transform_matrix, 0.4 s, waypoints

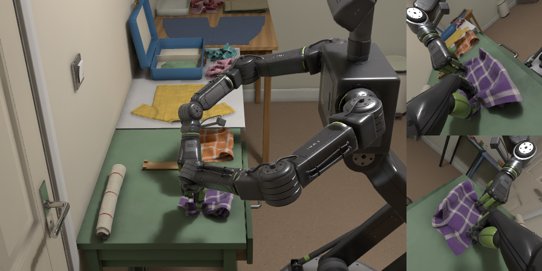R 505 3 804, 0 1 -100, 0 100 1, 0, tips 16 55 122, 27 49 125, 5 40 122, -11 43 56, -22 42 51. L 489 139 797, 1 -2 -100, -6 100 -2, 5, tips 13 -39 124, 24 -60 125, 6 -59 126, -10 -43 56, -22 -42 51. Base. Camera 398 1498 1828, 4 -87 -50, -100 -3 -3
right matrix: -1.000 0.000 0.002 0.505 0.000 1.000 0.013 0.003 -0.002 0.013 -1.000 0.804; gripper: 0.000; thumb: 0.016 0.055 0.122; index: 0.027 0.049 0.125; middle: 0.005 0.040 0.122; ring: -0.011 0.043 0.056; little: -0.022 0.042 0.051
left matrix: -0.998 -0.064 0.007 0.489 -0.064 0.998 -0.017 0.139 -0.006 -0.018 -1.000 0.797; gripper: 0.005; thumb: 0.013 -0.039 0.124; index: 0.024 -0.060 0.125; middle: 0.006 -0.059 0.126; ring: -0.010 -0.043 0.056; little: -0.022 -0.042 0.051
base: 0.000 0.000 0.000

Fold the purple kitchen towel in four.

right matrix: -1.000 -0.002 0.002 0.505 -0.002 1.000 0.009 0.001 -0.002 0.009 -1.000 0.835; gripper: 0.001; thumb: 0.018 0.069 0.114; index: 0.020 0.036 0.120; middle: 0.005 0.036 0.119; ring: -0.011 0.044 0.055
left matrix: -0.998 -0.064 0.002 0.488 -0.064 0.998 -0.007 0.142 -0.001 -0.007 -1.000 0.823; gripper: 0.000; thumb: 0.017 -0.061 0.114; index: 0.022 -0.048 0.121; middle: 0.005 -0.046 0.120; ring: -0.010 -0.042 0.056
